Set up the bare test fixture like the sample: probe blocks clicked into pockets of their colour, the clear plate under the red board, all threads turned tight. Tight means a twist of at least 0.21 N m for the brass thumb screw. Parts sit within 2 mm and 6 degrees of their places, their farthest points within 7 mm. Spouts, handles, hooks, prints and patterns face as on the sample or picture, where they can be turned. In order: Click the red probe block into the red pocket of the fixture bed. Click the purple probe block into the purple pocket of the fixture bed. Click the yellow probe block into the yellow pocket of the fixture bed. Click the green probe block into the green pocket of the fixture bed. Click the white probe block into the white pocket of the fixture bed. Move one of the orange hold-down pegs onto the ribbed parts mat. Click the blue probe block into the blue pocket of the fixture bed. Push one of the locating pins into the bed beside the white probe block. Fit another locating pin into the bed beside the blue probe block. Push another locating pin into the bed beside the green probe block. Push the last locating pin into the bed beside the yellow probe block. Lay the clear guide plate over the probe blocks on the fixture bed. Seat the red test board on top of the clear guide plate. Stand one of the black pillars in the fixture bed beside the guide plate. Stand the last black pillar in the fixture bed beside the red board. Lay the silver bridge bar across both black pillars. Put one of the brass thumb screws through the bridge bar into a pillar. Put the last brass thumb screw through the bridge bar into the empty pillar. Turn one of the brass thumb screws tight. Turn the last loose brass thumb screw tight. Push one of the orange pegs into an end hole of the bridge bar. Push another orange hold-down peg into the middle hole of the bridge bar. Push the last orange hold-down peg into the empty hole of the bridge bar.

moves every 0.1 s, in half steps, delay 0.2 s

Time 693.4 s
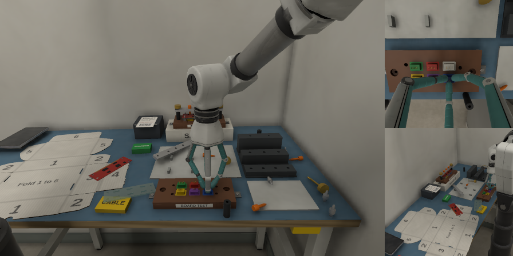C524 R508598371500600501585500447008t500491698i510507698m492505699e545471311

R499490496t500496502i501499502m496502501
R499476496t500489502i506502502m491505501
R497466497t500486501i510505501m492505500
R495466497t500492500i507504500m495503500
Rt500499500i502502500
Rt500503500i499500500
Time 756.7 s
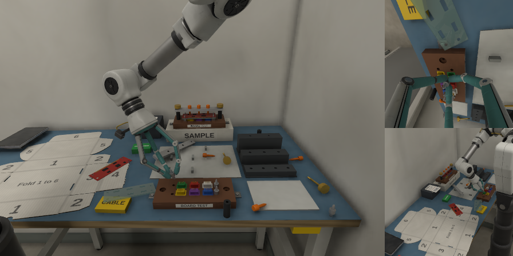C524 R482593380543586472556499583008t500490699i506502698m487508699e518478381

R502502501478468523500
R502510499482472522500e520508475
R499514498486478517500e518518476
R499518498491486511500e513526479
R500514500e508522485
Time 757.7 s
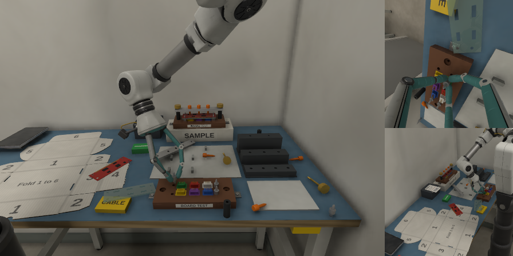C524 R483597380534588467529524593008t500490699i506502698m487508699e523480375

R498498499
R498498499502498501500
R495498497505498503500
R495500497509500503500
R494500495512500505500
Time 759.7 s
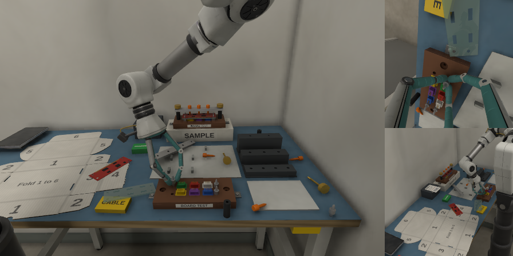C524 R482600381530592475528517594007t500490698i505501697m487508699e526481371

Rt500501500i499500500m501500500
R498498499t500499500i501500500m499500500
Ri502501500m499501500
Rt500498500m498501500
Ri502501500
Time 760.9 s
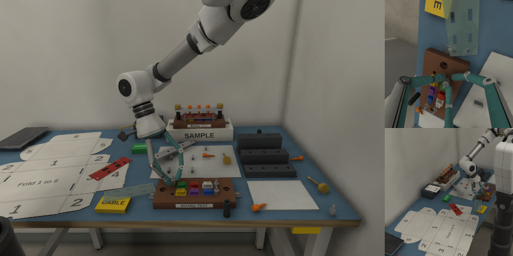C524 R482599381530592475528517595018t500485699i512507699m485509700e526480371

R508460491512478526500
R511466488515474529500
R511474488517470530500
R511482488517470530500
R510488491519472528500
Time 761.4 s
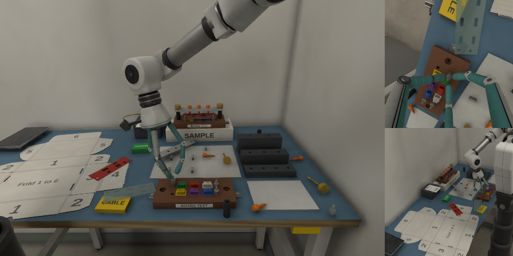C524 R482592380518597485512512598020t500484699i514508699m486508700e535475359

R508494491518476524500
R506496492514480519500
R503498495510486512500
hold
hold
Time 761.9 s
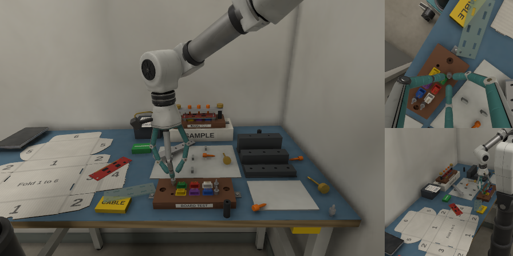C524 R484591379502600499493501600020t500484699i514508699m486508700e543472337

hold
hold
R497502497
R497508497
R498516499
R498520499
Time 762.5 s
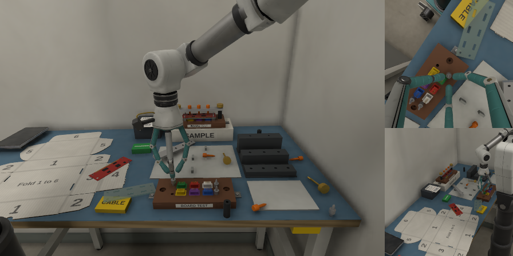C524 R484591380500600500491500600020t500484699i514508699m486508700e543472334

R498520499
R498516499
R498510499
hold
hold
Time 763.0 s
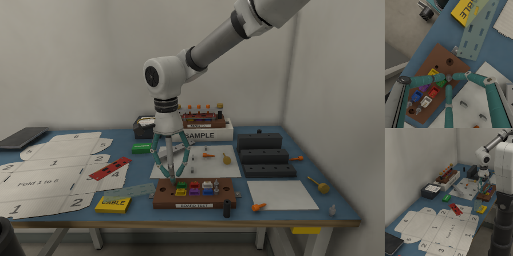C524 R484595380500600500491500600020t500484699i514508699m486508700e543473336

Rt500502500i498499500m502498500
Rt500504500i496498500m504497500
Rm504497500
Rt500504500i496498500m505498500
Rt500504500i496498500m505498500
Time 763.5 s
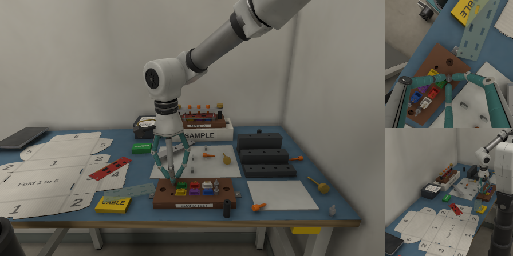C524 R484596380500600500491500600014t500487699i511506699m488506700e543473337

Ri496498500m505498500
Rt500504500i496498500m504497500
Rt500504500i496498500m501499499
Rt500499500i499499499m502499499
Rt500504498i493496496m509495496
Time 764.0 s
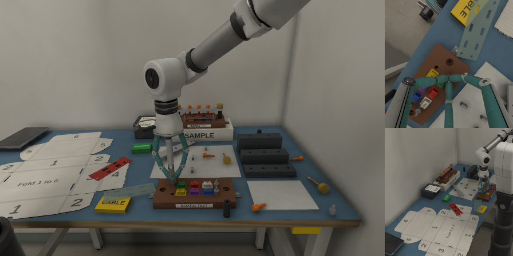C524 R484596380500600500491500600004t500492699i507504700m493504700e543473337

Rt500509496i486492494m516491494
Rt500513495i483491493m518490492
hold
R497502497
R497506497
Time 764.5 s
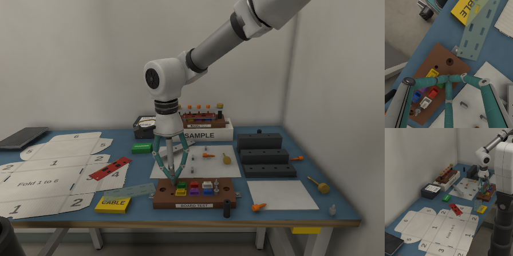C524 R484596380500600500491500600001t500492699i506503699m495503699e543473337

R497512497
R497520497
R497526497
R498530494e499514502
R498530494e498518501
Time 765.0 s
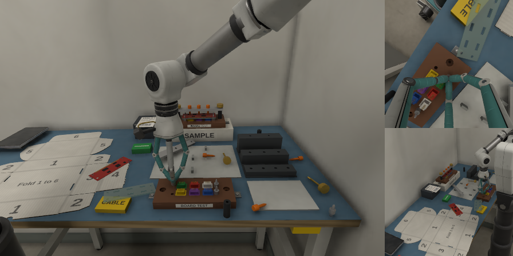C524 R484598380500600501491500600000t500492698i506503699m495503699e543474337

R498532494
R498532494
hold
hold
hold
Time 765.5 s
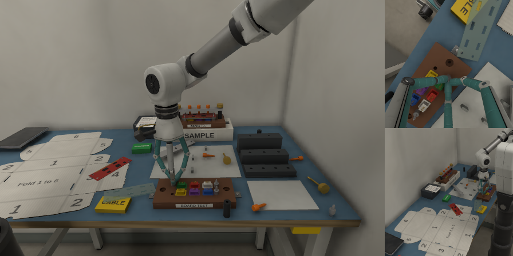C524 R484599380501600501491499600000t500493697i498506696m495500696e542475337

R497514497
R497500497t500507498i498493498m512497498
R497496497t500502499i500498499m504499499
Rt500500499i501500500m500501500
R495498497t500499499i502501500m499501499
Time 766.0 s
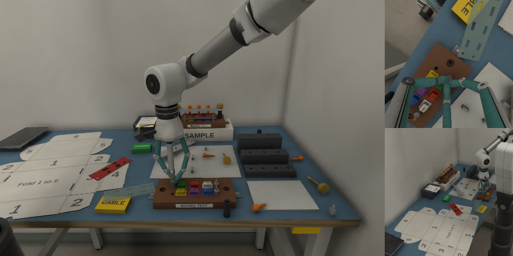C524 R484599379500600500491500600000t500493697i495505696m495498696e542475337

R495496497t500502499i501500500m501500499
R495486497t500501500i502500500
R495476497t500497500i505501500m498502500
R496466499t500496500i506501500m497502500
R497466497i506501501m496503500
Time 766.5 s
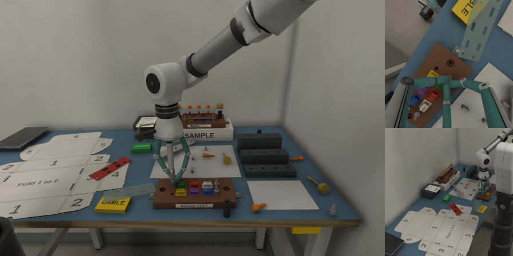C524 R484598379500600500491500600003t500492697i495507695m493498696e543475337

R498474499t500498502i510502503m496504502
Rt500497502i510501503m497506503
Rt500497502i509500503m498505503
Ri506500502m499504502
Rt500498501m499502501
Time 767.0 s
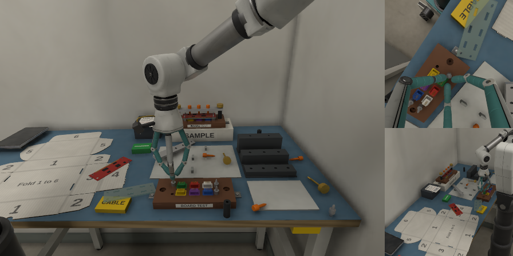C524 R484593379500600500491500600013t500487699i509508698m488505698e543474334

Ri502500500
R507498496499502498500t500497500i503501500m498502500
R522498491497506497500
R550498485496512495500
R579496478495518491500
R606496472495524489500
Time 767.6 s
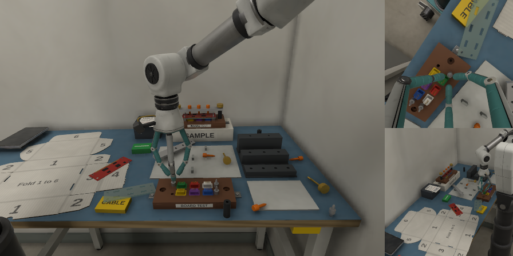C524 R485593379501600500492500600022t500483699i515509699m485509700e544473333

R624494467494526487500
R633494462493526485500
R637492463495524485500
R637492463495524485500
R637492463495524485500
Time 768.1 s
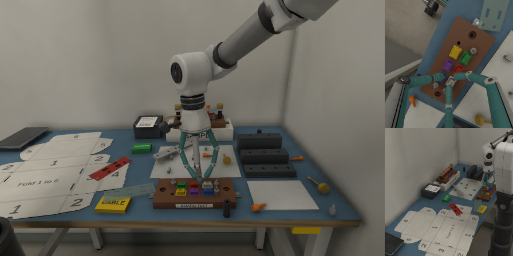C524 R506592373507600495508504600023t500482699i515509700m485509700e545471317

R637494463495524485500
R637494463498522486500e493496442
R637496463498522486500
R637496463497522484500
R637498463497524484500
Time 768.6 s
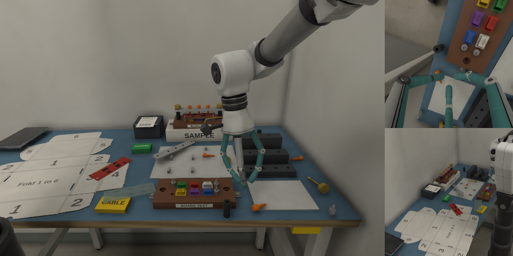C524 R536592366516598490525506597023t500482699i515509700m485509700e545469303

R637500463499524482500
R635502463499524482500
R629506465499524482500
R612506470499522484500
R587506478500518485500
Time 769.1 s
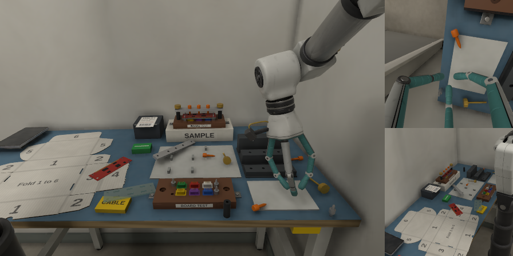C524 R565592358524596485541504591023t500482699i515509700m485509700e544468297

R556504485501514489500
R528500489
hold
hold
R498498499499500498500
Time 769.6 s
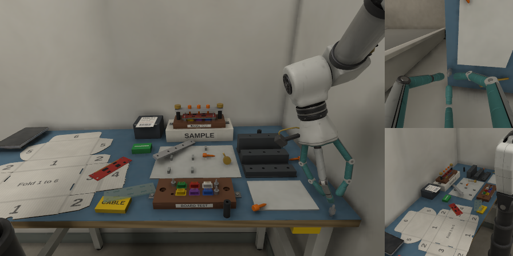C524 R583593353530594481552500585023t500482699i515509700m485509700e544468299

hold
hold
R497508497e502494520
R499518496
R500532494
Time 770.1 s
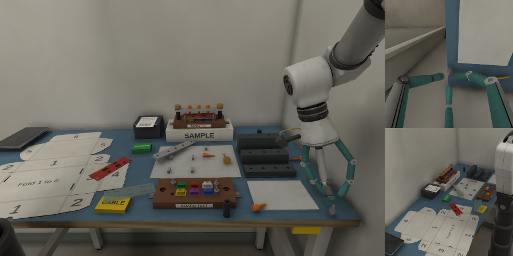C524 R583593353531593481553500585023t500482699i515509700m485509700e544468299

R502542493
R502542493
R502538493
R501526496
R499518496
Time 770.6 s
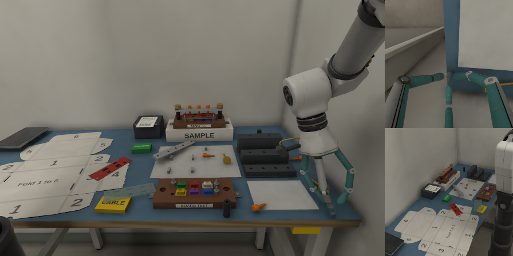C524 R584600352531593481553500585023t500482699i515509700m485509700e545468305

hold
hold
hold
hold
Rt500505500i496497500m504497500
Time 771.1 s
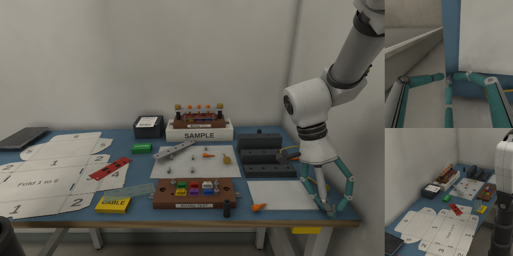C524 R584604352531593481553500585023t500482699i515509700m485509700e545470308

hold
Rt500505500i496497500m504497500
Rt500505500i496497500m505498500
Rt500502499i497498499m503498499
Rt500506498i492495497m508495497
Rt500507497i489494495m510494495
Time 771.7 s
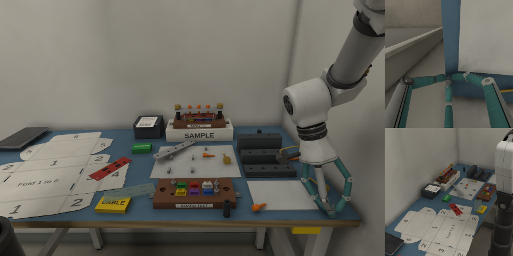C524 R584604352531593481553500585012t500488700i511506700m489506700e545470308

Ri490495496
R493492498500498500500
R489484499500496500500
R473472502501490502500
R451462504501484504500
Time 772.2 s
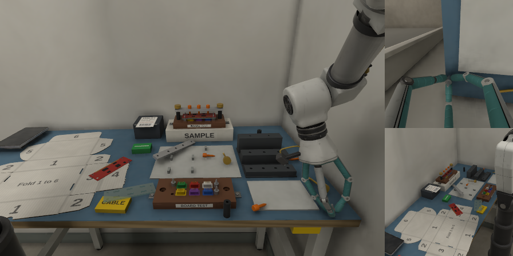C524 R584604352531593481552500585010t500489699i510506699m491505699e545470307

R425456506501476504500
R399454512501468504500
R381458515501462504500
R369462516501462504500
R365470518501462504500e498494480
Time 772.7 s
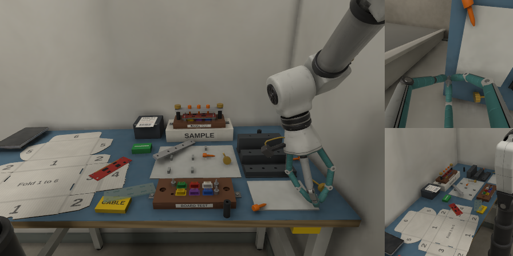C524 R572597354531594487539500592010t500489699i510506699m490505699e544467300

R363474518501464504500e498500492
R364480520501464504500e503504503
R363484518501464502500e503508518
R363488518501464502500
R362490519501466502500i491494496m508495497
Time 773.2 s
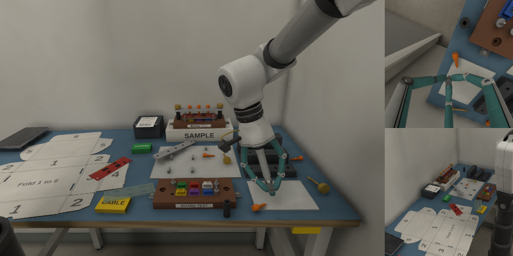C524 R545592359531595496513500599010t500489699i510506699m490505699e544465296

R362492519501466502500
R362496519502466499500
R363498518501464498500
R363502518501462498500
R365504518501462498500e489542622
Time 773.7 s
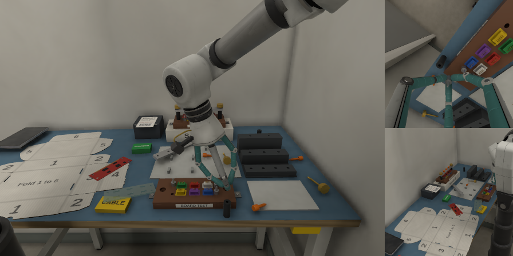C524 R517591364531595505488499599009t500489699i510506699m490505699e545469307

R367508517501460498500e479550632
R379512515501462496500e472552630
R397520512501466496500
R423522509501474498500
R451524502501482498500
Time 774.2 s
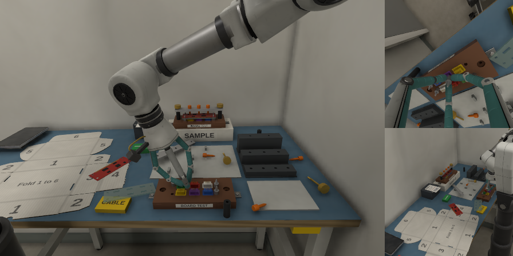C524 R491592368531594514462499592009t500489699i510506699m490505699e543479334

R473518500
hold
hold
hold
hold
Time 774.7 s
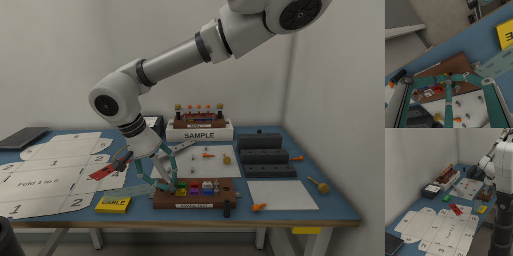C524 R483596370531593518453499588009t500489699i510506699m490505699e538486347

R499498498499500502500
R500498500497500505500
R502500499495500510500
R502500501491500513500
R502500501492500515500
R501500502492500515500
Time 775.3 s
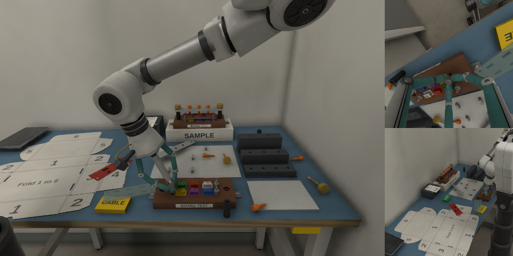C524 R483597370528595516453499588009t500489699i510506699m490505699e539485345

R500502500495500512500
R498502501496500507500
R498506501
R498506499
R498508499
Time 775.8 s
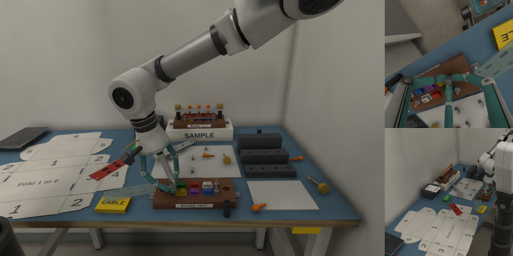C524 R483598370520597511453500588009t500489699i510506699m490505699e541481339

Ri492493496
R498502499
hold
hold
Rt500504499i496497499m504497499
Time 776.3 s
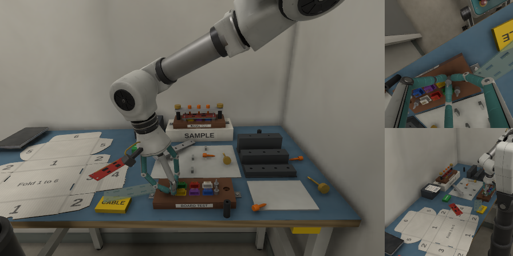C524 R483599370519597511453500588009t500489699i510505699m490505699e541482339

R498496499t500501500i500501500m500500501
R498488499501500502500t500499500i501501500m499501500
R498478499499500504500t500500499i500499500m500500499
R499466498495500510500t500499500i500499500m500500499
R502458499490500516500t500499500i501500500m499500500
R502460501487500521500t500497500i502502499m498501500
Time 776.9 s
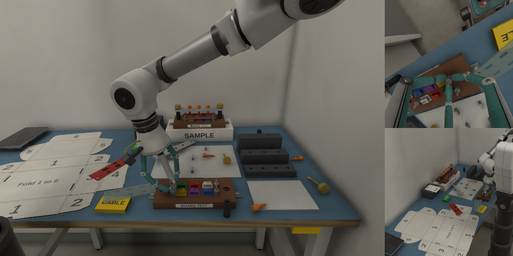C524 R483598370519598511453499588013t500487699i511506699m489506699e541481338

R505466503487500525500t500497500i503502500m497502500
R503478503488500522500
R501486504491500519500i501501501
Rt500499501m499501501
R498496501
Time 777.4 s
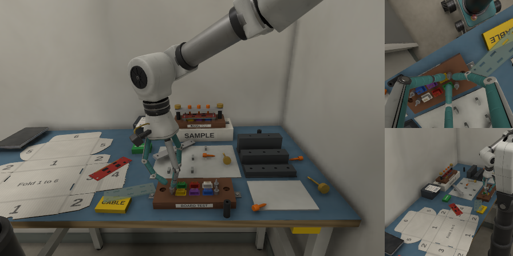C524 R483591370505600503453500588018t500484699i514507699m487507699e544475327

Ri500501500
hold
hold
R498502499
R498508499
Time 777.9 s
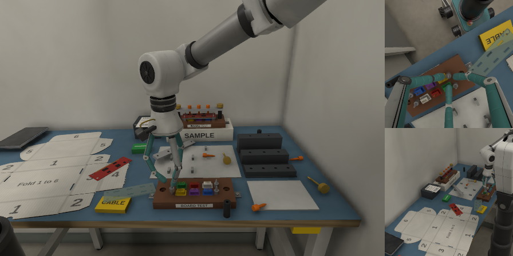C524 R483591370500600500452500588021t500483700i514509699m485508700e545474324

R498516499
R499522498
R499522496
R497516497
R498508499
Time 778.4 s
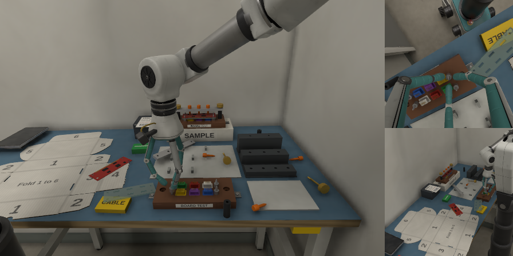C524 R483594370500600500452500588021t500483700i514509699m485508700e544474325

R498504499
R498500499
Rt500504500i498498500m503498500
Rt500506500i496497500m505497500
Rt500506500m505497500
